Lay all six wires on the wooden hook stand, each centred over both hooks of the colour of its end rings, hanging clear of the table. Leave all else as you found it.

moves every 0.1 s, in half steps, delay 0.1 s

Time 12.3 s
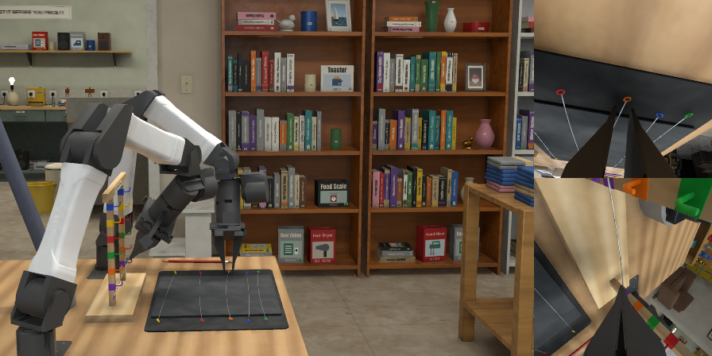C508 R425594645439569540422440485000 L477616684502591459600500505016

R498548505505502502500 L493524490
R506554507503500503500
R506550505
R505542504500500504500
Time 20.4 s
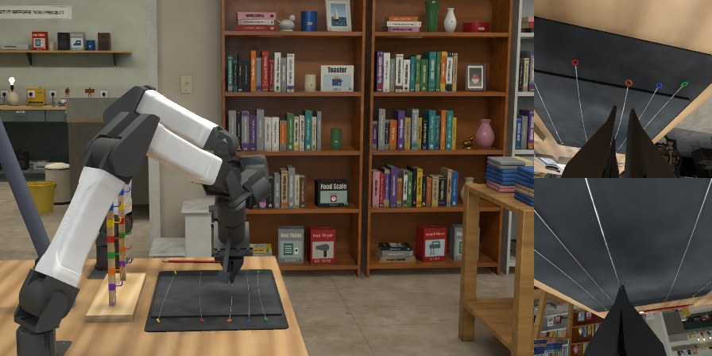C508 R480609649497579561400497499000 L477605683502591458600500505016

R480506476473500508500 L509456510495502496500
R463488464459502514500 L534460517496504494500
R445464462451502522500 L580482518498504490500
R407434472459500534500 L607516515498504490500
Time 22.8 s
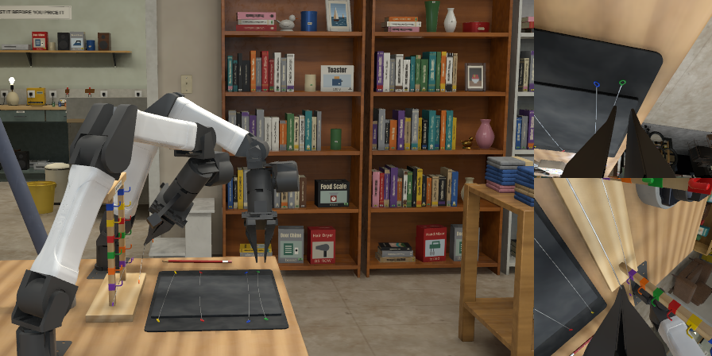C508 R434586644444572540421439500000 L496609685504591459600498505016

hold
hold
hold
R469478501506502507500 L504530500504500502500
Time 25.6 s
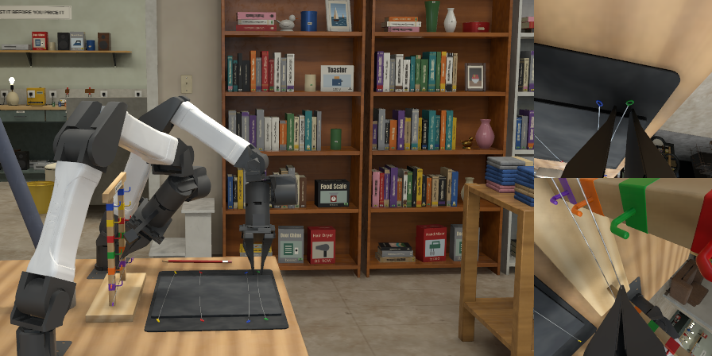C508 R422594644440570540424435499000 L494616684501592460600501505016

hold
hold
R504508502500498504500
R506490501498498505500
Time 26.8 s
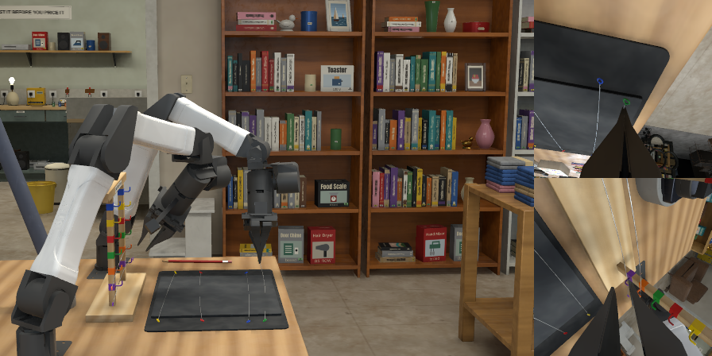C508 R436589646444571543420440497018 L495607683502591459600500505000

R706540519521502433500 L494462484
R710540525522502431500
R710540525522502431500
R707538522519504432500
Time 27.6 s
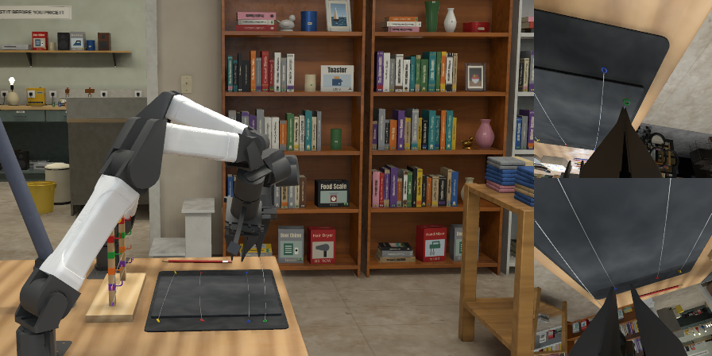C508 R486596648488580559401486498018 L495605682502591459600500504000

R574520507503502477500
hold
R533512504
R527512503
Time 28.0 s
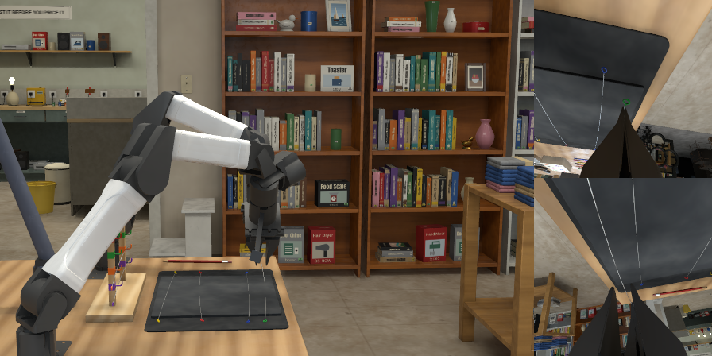C508 R496598649497579562400497499018 L495604682502591459600500504000

hold
hold
hold
hold
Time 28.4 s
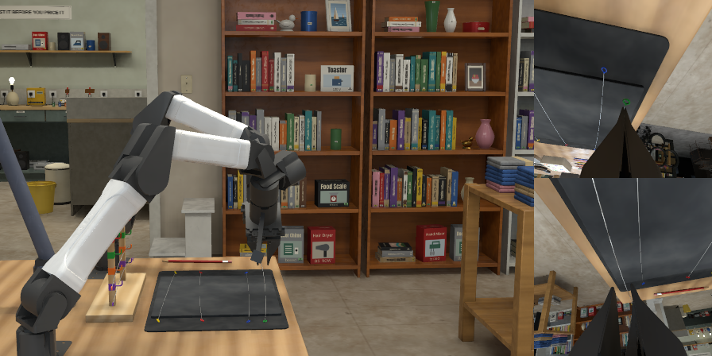C508 R497598649497579562400498499018 L495604682502591459600500504000

hold
hold
hold
R521506507510502493500
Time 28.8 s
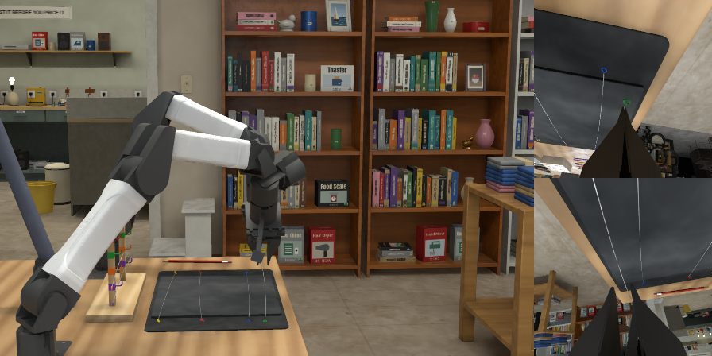C508 R497598649497578562400498499018 L495604682502591459600500504000

R522504510518504493500
R519520506519504496500
R510534498
R506538496513504501500
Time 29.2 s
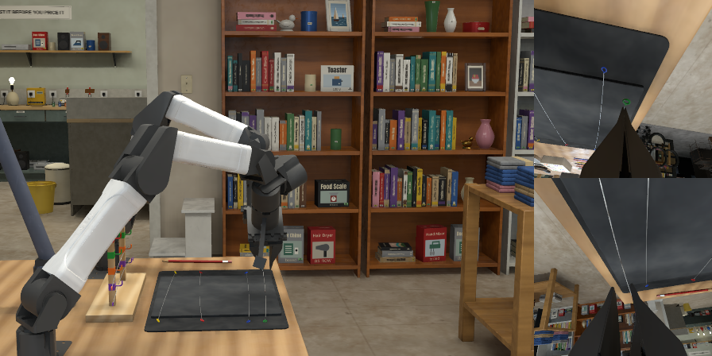C508 R498602649498577563400498500018 L495604682502591459600500504000

R506542501508502501500
R505530504507502503500
R504520506505502502500
R502518505
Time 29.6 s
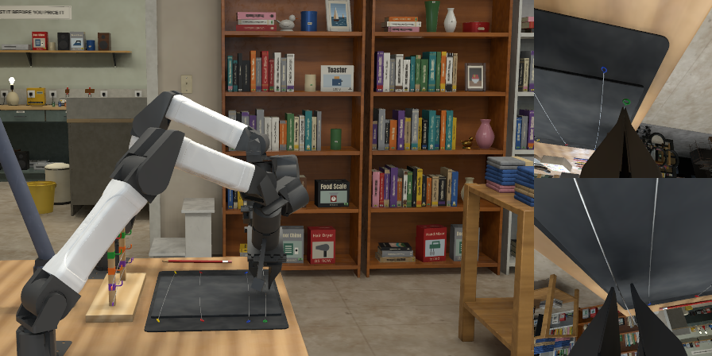C508 R497611647497577564400496501018 L495604682502591459600500504000

hold
hold
hold
R487494499502500505500
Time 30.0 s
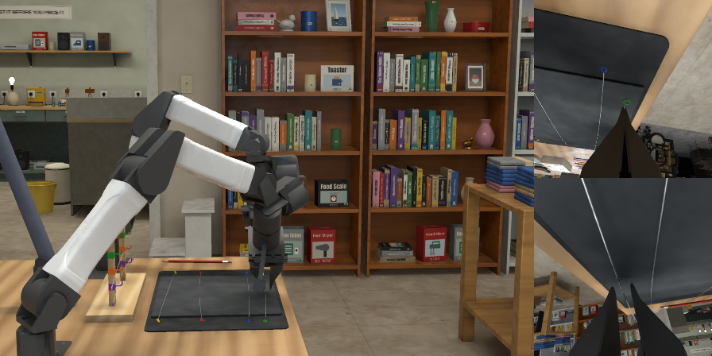C508 R498611648498576564400497501018 L495604682502591459600500504000

R478478499500500504500
R477474498
R477474498
hold
R482474496501500503500
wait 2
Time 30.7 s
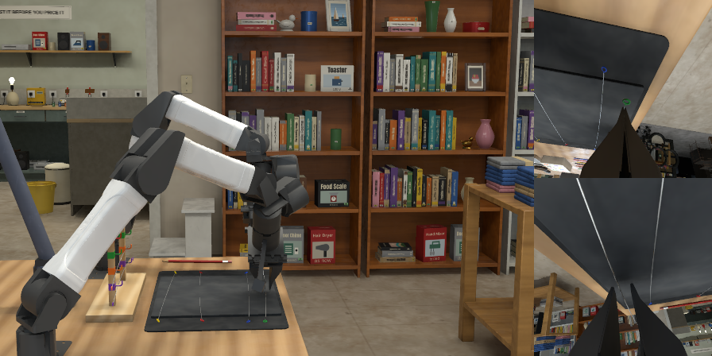C508 R497611648497577564400496500018 L495604682502591459600500504000

R484474497501500503482
hold
hold
hold
hold
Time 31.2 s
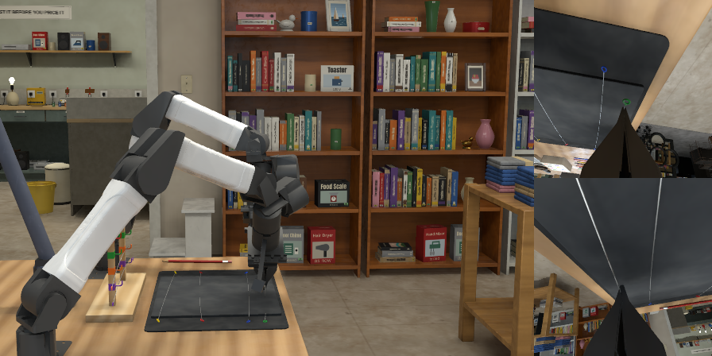C508 R497611648497577564400496500000 L495604682502591459600500504000

hold
hold
R486474498502500501510
hold
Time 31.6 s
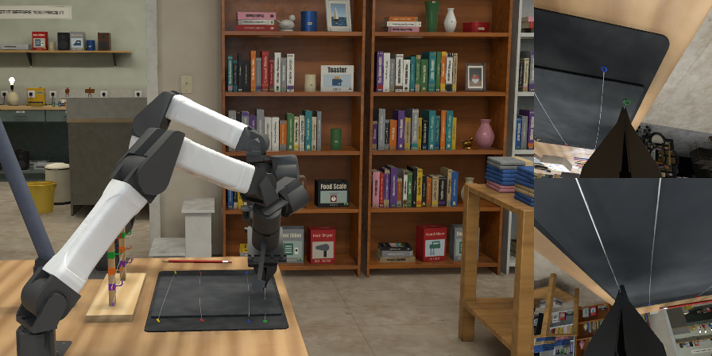C508 R497611648497577564400496500000 L495604682502591459600500504000

hold
hold
hold
R488480501499502502500
R493492506497502503500
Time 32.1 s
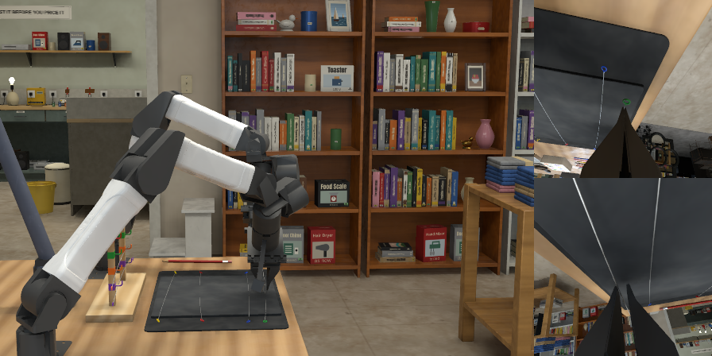C508 R497611648497577564400495500010 L495604682502591459600500504000

R495496506
R495496506495502502500
hold
hold
R497504501495504502490
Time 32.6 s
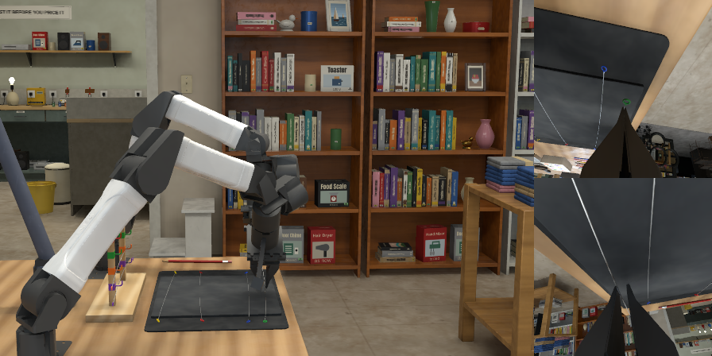C508 R496610648496577564400495500010 L495604682502591459600500504000

R498504499
hold
hold
hold
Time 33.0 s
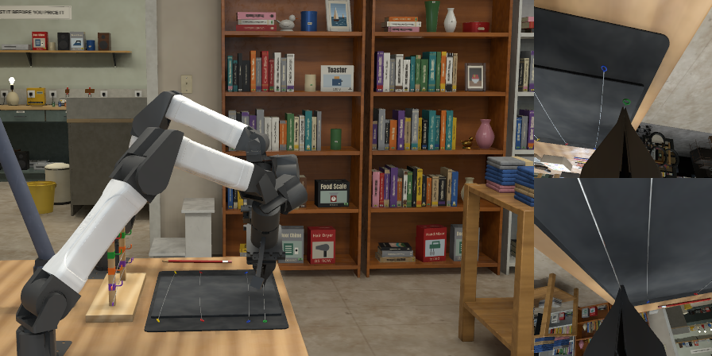C508 R496610649496577563400495500000 L495604682502591459600500504000

hold
R498504499495504502510
hold
hold
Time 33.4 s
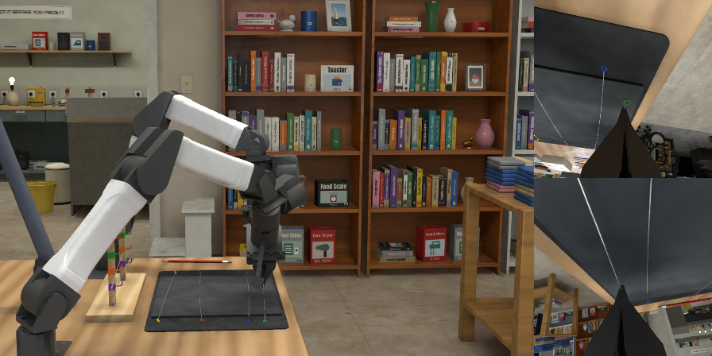C508 R496610649496577563400495500005 L495604682502591459600500504000

hold
R497498497497502501500
R491484490500500500500
R488472484501498498500
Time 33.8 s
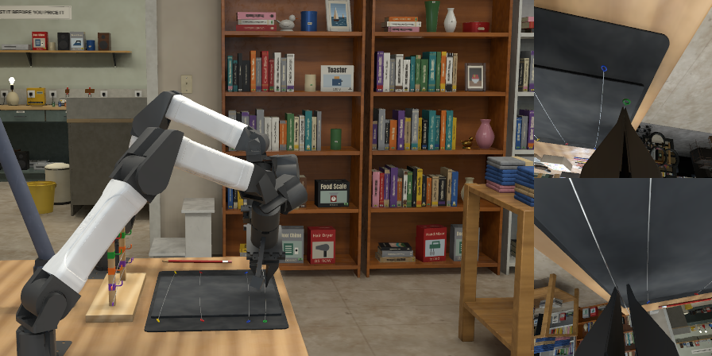C508 R496610648496577563400495500010 L495604682502591459600500504000

R488472484
R487470485
hold
hold
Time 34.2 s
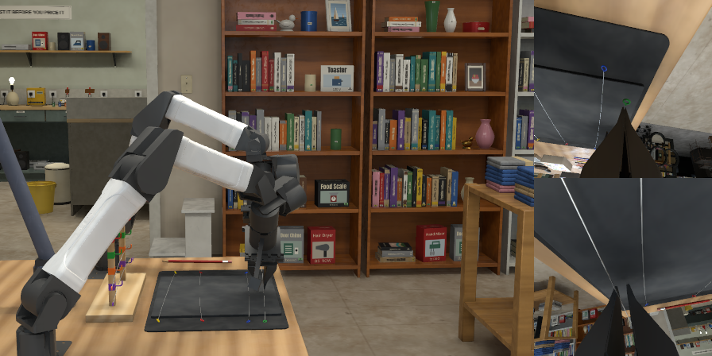C508 R495610647496578563400494500010 L495604682502591459600500504000

hold
hold
R492476492501498498490
hold
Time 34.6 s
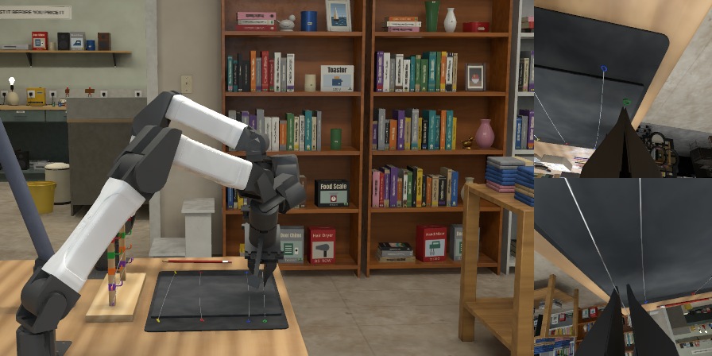C508 R495609647496577563400495500010 L495604682502591459600500504000

hold
hold
hold
hold
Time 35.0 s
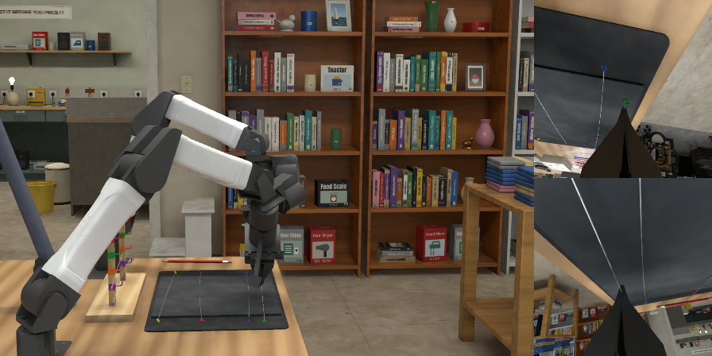C508 R496609647496577563400495500000 L495604682502591459600500504000

hold
hold
hold
hold
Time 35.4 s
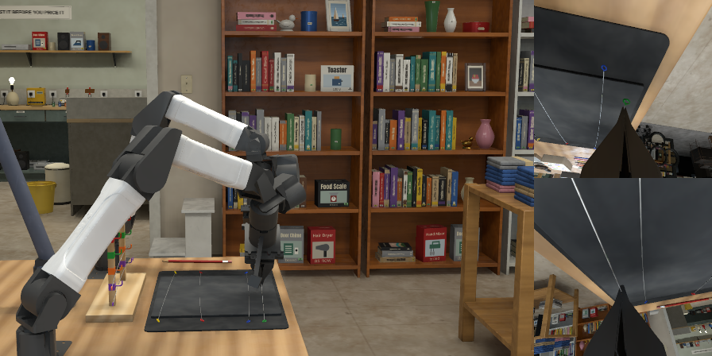C508 R495609647496577563400495500000 L495604682502591459600500504000

hold
hold
hold
L500472489495498496516
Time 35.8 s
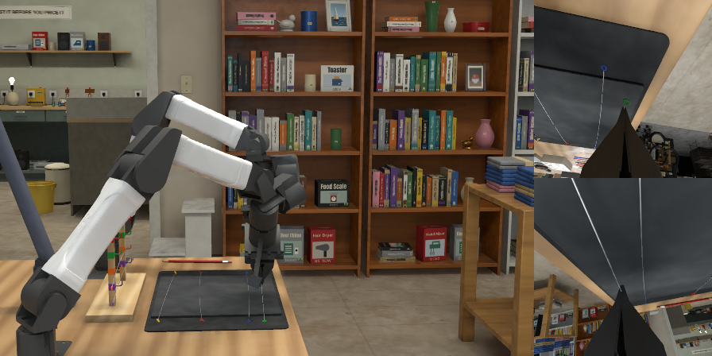C508 R495609647496577563400495500000 L495604682502591459600500504000

hold
hold
hold
R491478491498498499500 L500470491
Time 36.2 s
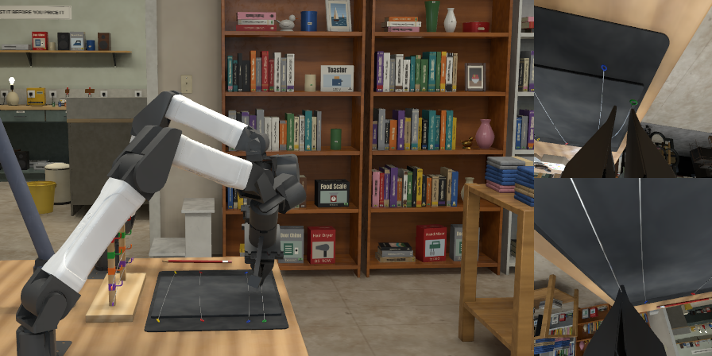C508 R495609647496577563400495500000 L495604682502591459600500504016

R479482482483498503500 L497456503497500497500
R464482473467500510500 L496442514497504497500
R446460469456502515500 L497432521
R422436478455502522500 L503432523497504492500
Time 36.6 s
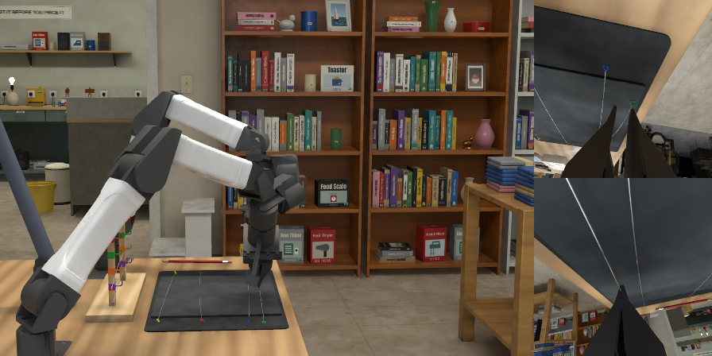C508 R493609646494580560400492501000 L494603683501591459600501505016

R379418492469500536500 L498450525496502494500
R333412496484500552500 L486472522
R301424484485500568500 L479484513497498497500
R284422474490500577500 L472492505496494494500
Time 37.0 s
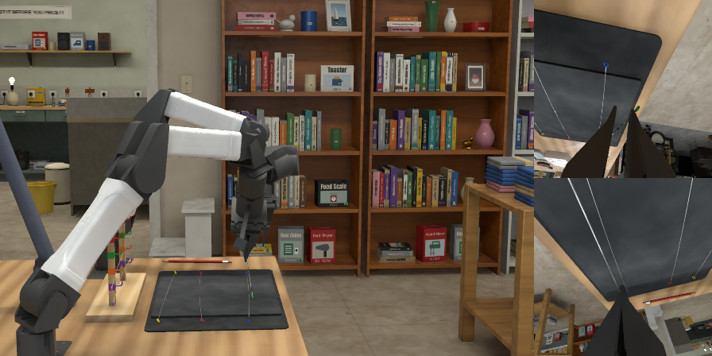C508 R484596648489585552401487500000 L495599686502591459600500505016

R280404472493500576500 L446500498499494493500
R288396474497500571500 L426508493500492491500
R308400478498500565500 L400516488502490490500
R333410482498500558500 L383526487
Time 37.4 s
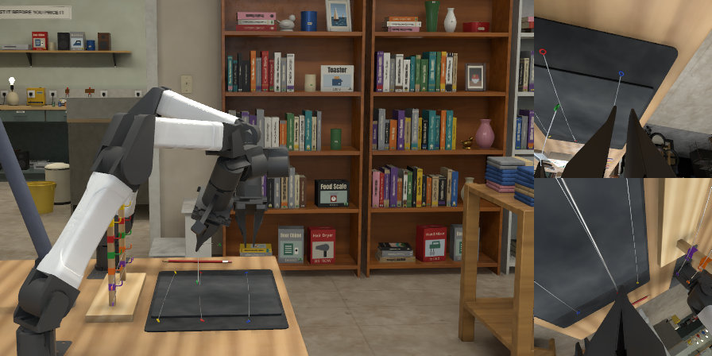C508 R458588646463580547409458499000 L487600687502591459600501506016

R362422485499500548500 L383536483502492490500
R389434488498502539500 L397542485501492492500
R418448488499502528500 L423538490502492495500
R441458489 L450528493502494495500
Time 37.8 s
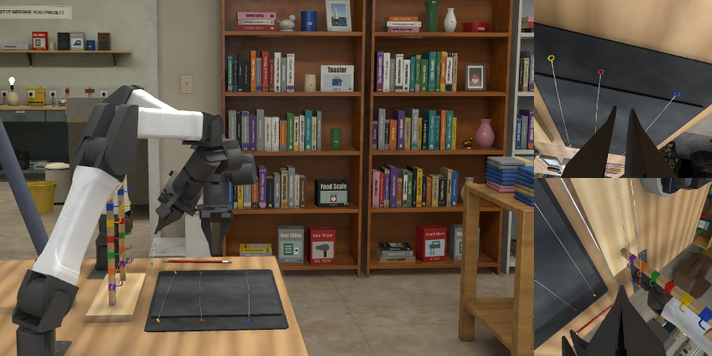C508 R438579644445571545420440498000 L467605685502591459600501507016

R460468491501500513500 L477514497503496493500
hold
hold
hold
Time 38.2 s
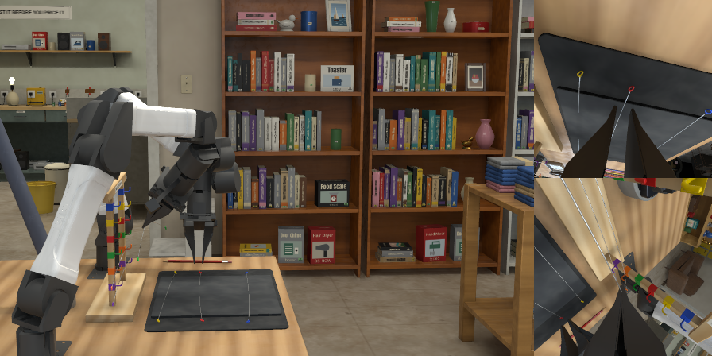C508 R433577644442568545424435498000 L460609684502592460600502508016

hold
hold
hold
hold
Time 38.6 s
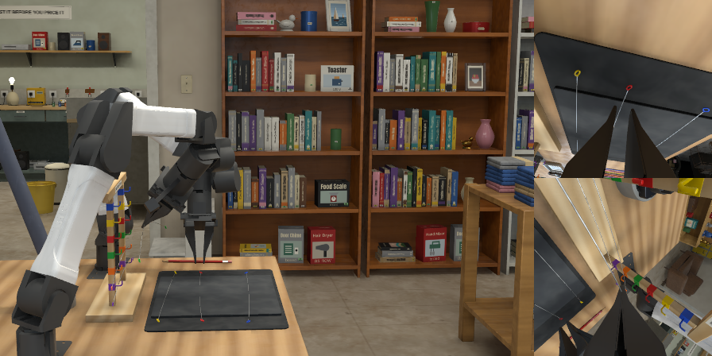C508 R433577644441568545424435498000 L460609684503592460600501509016

hold
hold
hold
hold
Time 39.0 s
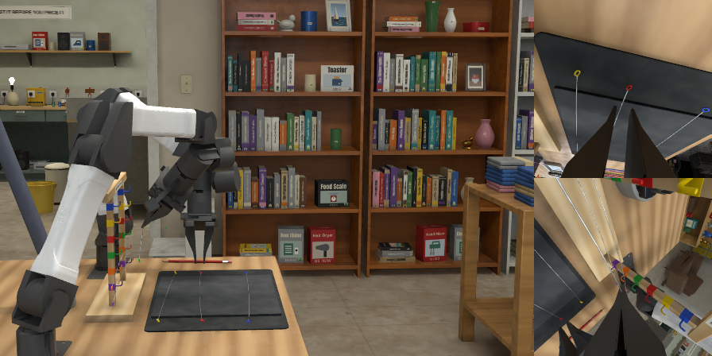C508 R433577644441568545424435498000 L460609684503592460600501509016

hold
hold
hold
hold
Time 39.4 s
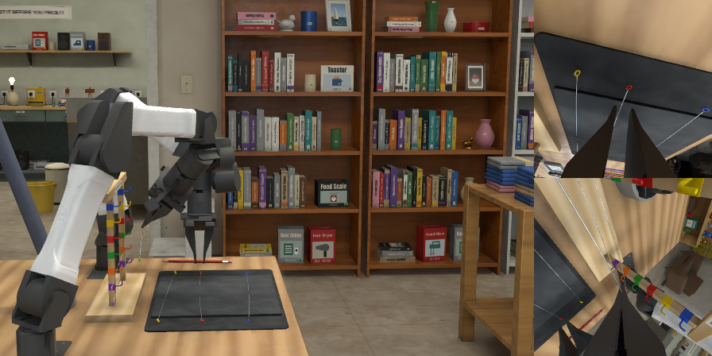C508 R433577644441567545424435498000 L460609684503592460600501509016

hold
hold
hold
hold
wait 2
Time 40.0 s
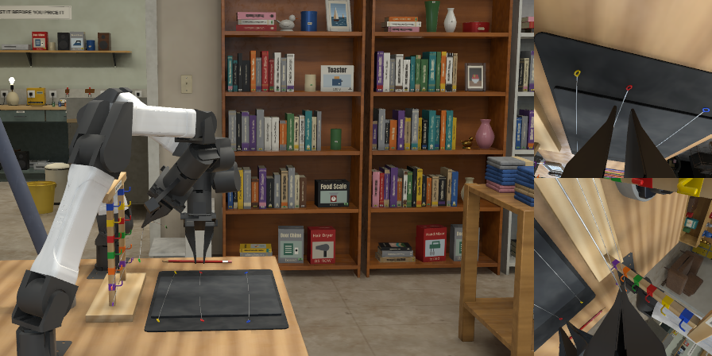C508 R433577644441567545424435498000 L460609684503592460600501509016

hold
hold
hold
hold
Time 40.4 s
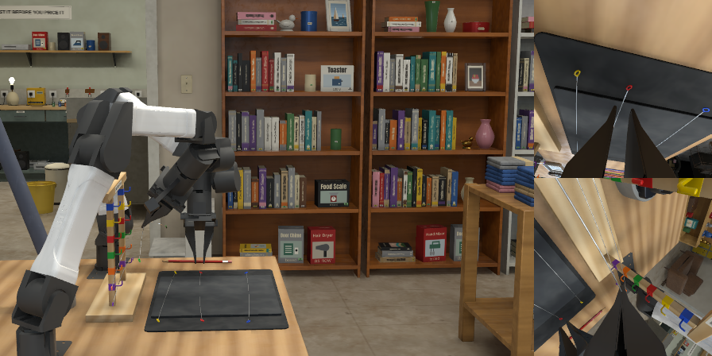C508 R433577644441567545424435498000 L460609684503592460600501509016

hold
hold
hold
hold
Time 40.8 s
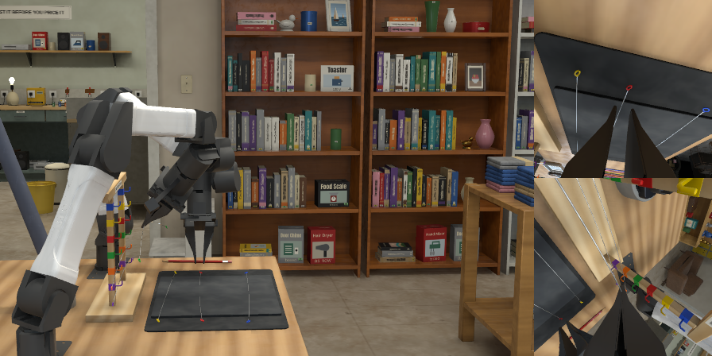C508 R433577644441567544424435498000 L460609684503592460600501509016

hold
hold
hold
hold
